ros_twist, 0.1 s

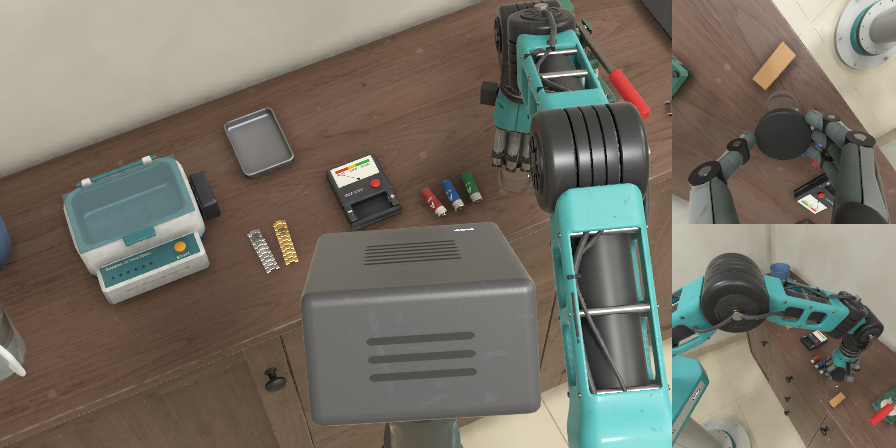R 582 278 89, -1 0 -100, -99 -12 1, 53, tips 0 -35 122, 19 27 123, 0 33 123, -19 28 123. Camera -247 96 1244, 46 27 -85, 39 -92 -8

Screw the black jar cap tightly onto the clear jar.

twist: {linear: {x: 0.005, y: -0.011, z: -0.068}, angular: {x: 0.00, y: 0.00, z: 0.00}}
gripper: {position: 0.038}
thumb: {thumb_x: 0.000, thumb_y: 0.000, thumb_z: 0.000}
index: {index_x: 0.000, index_y: 0.000, index_z: 0.000}
middle: {middle_x: 0.000, middle_y: 0.000, middle_z: 0.000}
ring: {ring_x: 0.000, ring_y: 0.000, ring_z: 0.000}
